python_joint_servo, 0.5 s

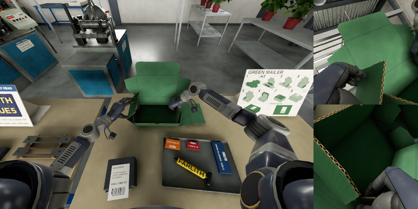R joints 39 67 -86 74 86 -63 -65, 545 -125 798, 21 -14 -97, 0 99 -14, 0, tips 15 36 125, 20 48 125, 4 48 123, -12 50 120, -27 48 108. L joints 97 42 -111 104 123 -17 -78, 495 160 871, 57 -49 -66, -60 30 -74, 91, tips 15 5 125, 21 -101 125, 4 -102 125, -12 -99 121, -27 -98 105. Torso joints 521. Base. Head 0 50. Camera 106 1 1378, 64 0 -76, 0 -100 0
right.servo_j([0.673, 1.169, -1.500, 1.296, 1.505, -1.099, -1.126])
right.gripper.move(0.000)
right.move_thumb(0.015, 0.036, 0.125)
right.move_index(0.020, 0.048, 0.125)
right.move_middle(0.004, 0.048, 0.123)
right.move_ring(-0.012, 0.050, 0.120)
right.move_little(-0.027, 0.048, 0.108)
left.servo_j([1.690, 0.735, -1.942, 1.814, 2.145, -0.296, -1.360])
left.gripper.move(0.091)
left.move_thumb(0.015, 0.005, 0.125)
left.move_index(0.021, -0.101, 0.125)
left.move_middle(0.004, -0.102, 0.125)
left.move_ring(-0.012, -0.099, 0.121)
left.move_little(-0.027, -0.098, 0.105)
torso.move(0.521)
base.move(0.000, 0.000, 0.000)
head.move(0.001, 0.872)

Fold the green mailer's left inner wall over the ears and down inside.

right.servo_j([0.667, 1.156, -1.513, 1.269, 1.499, -1.098, -1.147])
right.move_thumb(0.019, 0.071, 0.109)
right.move_index(0.019, 0.030, 0.117)
right.move_middle(0.004, 0.045, 0.121)
right.move_little(-0.026, 0.048, 0.109)
left.servo_j([1.533, 0.961, -2.060, 1.907, 2.174, 0.089, -1.140])
left.gripper.move(0.034)
left.move_thumb(0.017, -0.036, 0.122)
left.move_index(0.021, -0.075, 0.126)
left.move_middle(0.004, -0.086, 0.126)
left.move_ring(-0.012, -0.093, 0.121)
left.move_little(-0.028, -0.094, 0.107)
torso.move(0.519)
